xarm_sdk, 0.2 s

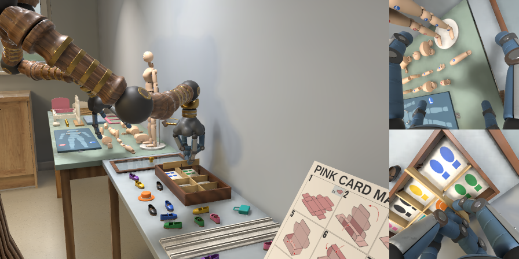R 693 48 75, -1 0 -100, 100 8 -1, 0, tips 0 34 114, 9 0 177, 0 -8 139, -9 0 177. L 447 467 180, 52 35 -78, 45 -89 -10, 195, tips 0 110 179, 110 0 179, 0 -110 179, -110 0 179. Base. Camera 278 -1301 500, 30 93 -21, 95 -31 0
right.set_servo_cartesian([693.0, 47.7, 74.7, -179.6, -0.2, 94.7])
right.set_gripper_position(0)
right.move_thumb(0.0, 34.4, 114.3)
right.move_index(9.0, -0.2, 177.0)
right.move_middle(-0.4, -8.3, 139.2)
right.move_ring(-9.0, -0.2, 177.2)
left.set_servo_cartesian([447.4, 467.1, 180.1, -172.7, -38.1, 22.4])
left.set_gripper_position(850)
left.move_thumb(0.0, 109.7, 178.8)
left.move_index(109.8, 0.0, 178.8)
left.move_middle(0.0, -109.8, 178.8)
left.move_ring(-109.8, 0.0, 178.8)
base.move(0.0, 0.0, 0.0)

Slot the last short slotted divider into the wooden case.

right.set_servo_cartesian([692.9, 46.4, 71.8, -181.0, -0.3, 94.7])
right.move_thumb(0.0, 33.9, 120.2)
right.move_index(-5.6, -0.4, 167.5)
right.move_middle(0.0, -15.3, 128.0)
right.move_ring(6.1, 0.3, 167.2)
left.set_servo_cartesian([447.3, 467.0, 180.1, -172.6, -38.1, 22.4])
base.move(-0.1, 0.0, 0.0)
